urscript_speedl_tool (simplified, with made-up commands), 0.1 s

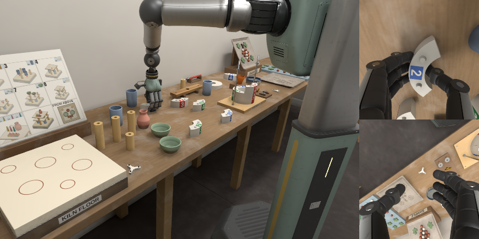R 706 184 1498, 0 100 0, -95 0 -30, 49, tips 0 -35 144, 23 33 146, 0 33 146, -23 33 146. L -119 508 1199, -1 100 -1, -58 1 81, 21, tips 0 17 143, 23 -18 145, 0 -21 146, -23 -18 145. Base. Camera 536, 2 44 90, 100 -5 0

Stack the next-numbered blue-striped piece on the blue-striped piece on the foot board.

right: speedl(in_tool([0.000, 0.000, 0.000, 0.00, 0.00, 0.00]), a=5)
right: rq_move(153)
right: set_thumb([0.000, 0.000, 0.000])
right: set_index([0.000, 0.000, 0.000])
right: set_middle([0.000, 0.000, 0.000])
right: set_ring([0.000, 0.000, 0.000])
left: speedl(in_tool([0.000, 0.000, 0.000, 0.00, 0.00, 0.00]), a=5)
left: rq_move(244)
left: set_thumb([0.000, 0.000, 0.000])
left: set_index([0.000, 0.000, 0.000])
left: set_middle([0.000, 0.000, 0.000])
left: set_ring([0.000, 0.000, 0.000])
set_base([0.000, 0.000, 0.00])
